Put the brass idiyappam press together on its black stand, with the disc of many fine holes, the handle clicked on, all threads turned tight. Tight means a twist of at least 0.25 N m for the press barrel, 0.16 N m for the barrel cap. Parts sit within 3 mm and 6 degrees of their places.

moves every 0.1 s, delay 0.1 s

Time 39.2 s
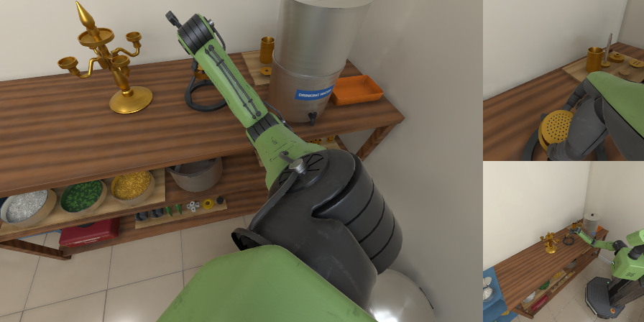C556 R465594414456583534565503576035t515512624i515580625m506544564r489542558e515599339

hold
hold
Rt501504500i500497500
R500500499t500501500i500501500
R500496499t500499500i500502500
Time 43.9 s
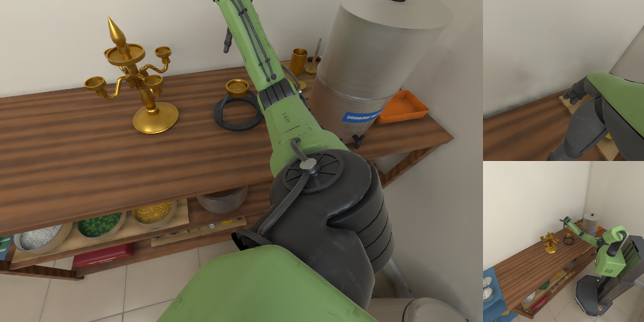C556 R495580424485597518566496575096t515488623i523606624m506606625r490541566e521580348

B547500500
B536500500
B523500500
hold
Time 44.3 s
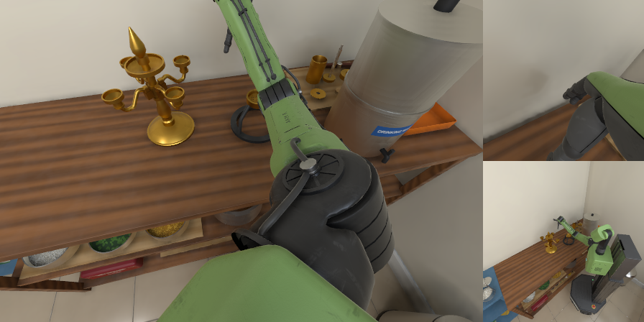C556 R495581423485597518566496575096t515488623i523606624m506606625r490541566e521580348

hold
hold
hold
hold
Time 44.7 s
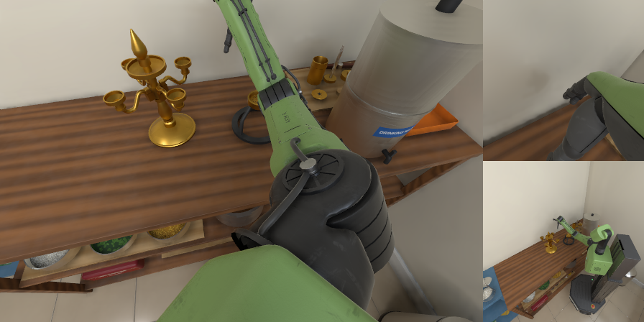C556 R495580424485597519566496575096t515488623i523606624m506606625r490541566e521580349

hold
hold
R509496505499498498500t500508501i500496501m500496500
R519493511498497495500t500509501i500488501m500488500
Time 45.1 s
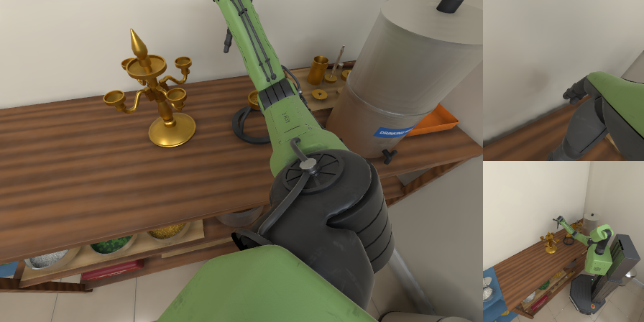C556 R496580424486597518565496576096t515490624i523605625m506605625r490541566e521580349

R534490518497495492500t500508501i500491501
R545489521496493489500t500506500m500496500
R552488521495493489500t500503500m500500499
R555490518495494489500t500507501i500497500m500498500r500500498
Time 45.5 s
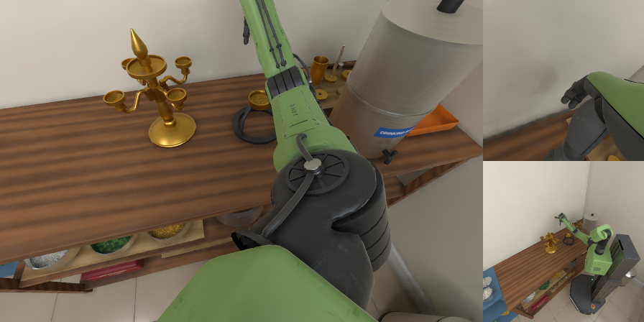C556 R514575432498599511557492582081t515500624i523596626m506596625r490541566e527572351

R557493515494494489500t500502500i500499500m500499500r500499500
R558495512494494490500t500506500i500497500m500497500r500500499
R559498509493495491500t500498500i500499500m500499500r500500501
R559501506493495491500t500497500
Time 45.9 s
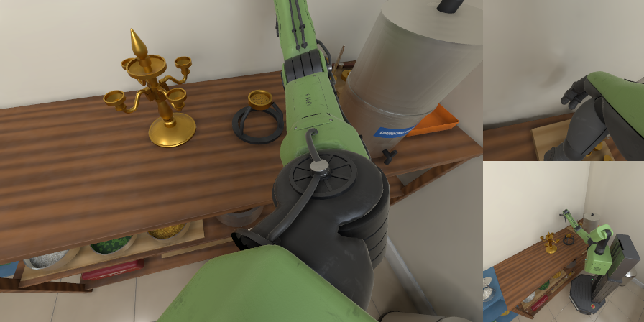C556 R540573438512599502549493587074t515504625i523593626m506593625r490540565e535563352

R559505502493496492500
R558510499493497493500
R554517496493500494500
R547523494494502495500
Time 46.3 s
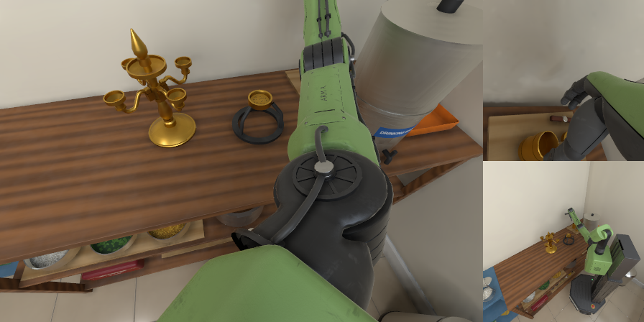C556 R565578437522597491545498589077t515501625i523593626m506593625r490540566e543558351

R530526496496505497500
R512524498498506498500
R502515499500504499500
hold
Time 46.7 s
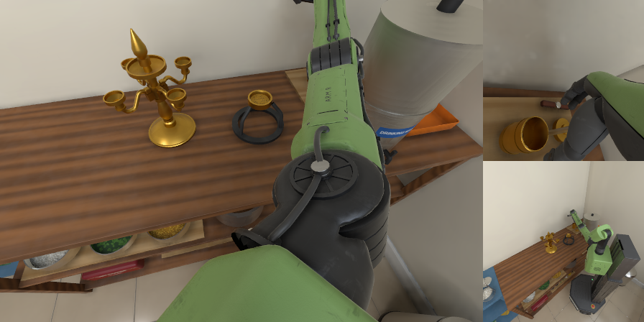C556 R573587436524596486551500586077t515501625i523593626m506593625r490540566e545559350

hold
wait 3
R499499500
hold
hold
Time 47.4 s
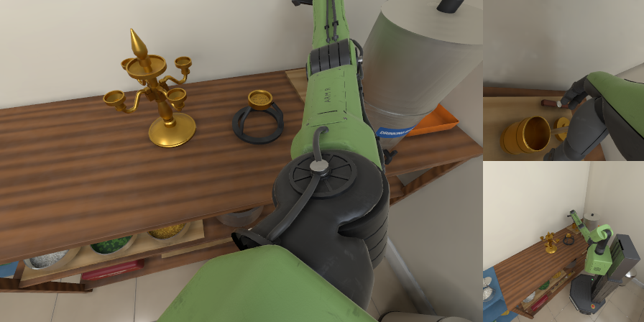C556 R573587436524596486551500586077t515501625i523593626m506593625r490540566e545559350

hold
R499511499500503500500
R498523499500506500500t500503500i500496500m500496500
R498533500500506500500t500504500m500495500
R499536501500505500500i500496500m500495500
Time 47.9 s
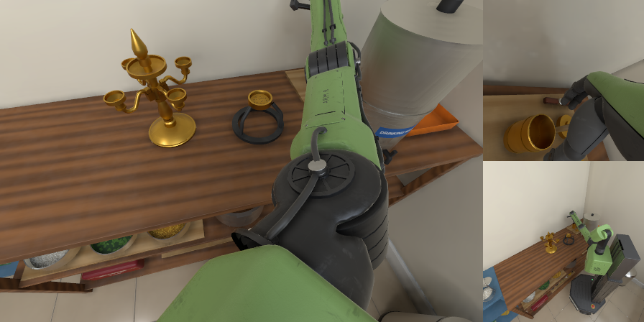C556 R572593436523596485555500583074t515502625i523591626m506591625r490540566e544562350

R500530500500504500500t500504500i501496500m500495500
R500520499t500504500i501496500m500495500
R500509500500501500500i500496500m500495500
Rt500503500i500495500m500495500
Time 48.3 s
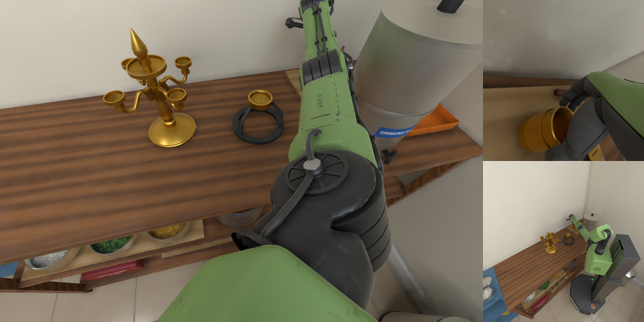C556 R572605436522596483559500581063t515507625i524586625m506585625r490540566e543565350

Rt500504500i500495500m500495500
Ri500495500m500495500
Rt500499500i500495500m500495500
Rt500501500i500499500m500499500
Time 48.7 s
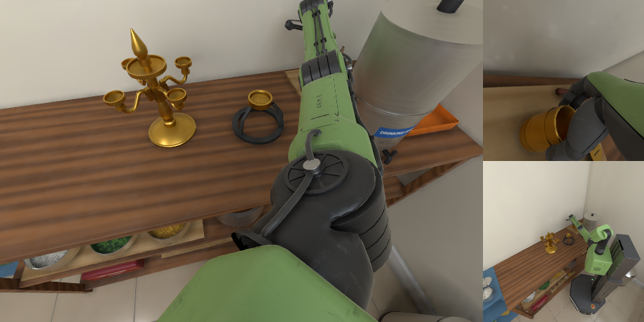C556 R572605436522596484559500581057t515508625i524580626m506579625r490540566e543565350

Rt501512499i499495499m500496499r500500499
Rt501524497i499491499m500491498r500500497
Rt502531495i499487498m500487496
R500500500i499487498r500500497
Rt503530494i498483497m500484496r500500497
Rt504530494
